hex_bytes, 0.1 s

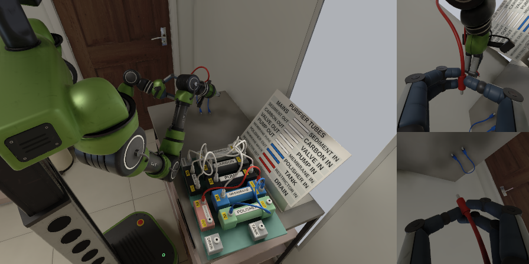R 54 633 947, 12 56 82, -94 -21 28, 0, tips 0 -8 127, 12 13 130, -12 -3 126. L -64 576 905, 98 -11 15, 17 85 -49, 4, tips 0 10 125, 12 -11 130, -12 -12 131. Base. Camera 1757, 1 70 72, 100 -1 0

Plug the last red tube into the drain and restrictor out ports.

7AD82A6E67E87F57E3FFC8008008008008008008008008008478C57CA81F79D687FFF800800800800800800800800800800800800
